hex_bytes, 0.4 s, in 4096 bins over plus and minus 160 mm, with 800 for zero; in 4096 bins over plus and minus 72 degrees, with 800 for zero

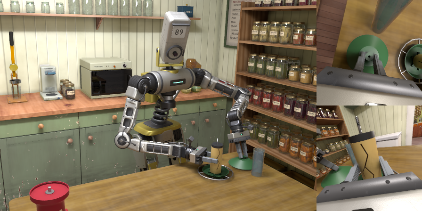R 299 636 1423, 87 -3 -49, -49 0 -87, 53. L 455 665 1537, 21 90 -39, -88 0 -47, 24. Base. Camera 717, 1 26 97, 100 -2 0

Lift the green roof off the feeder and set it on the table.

80080080080080080096C7E5801838800800800DB6800800800
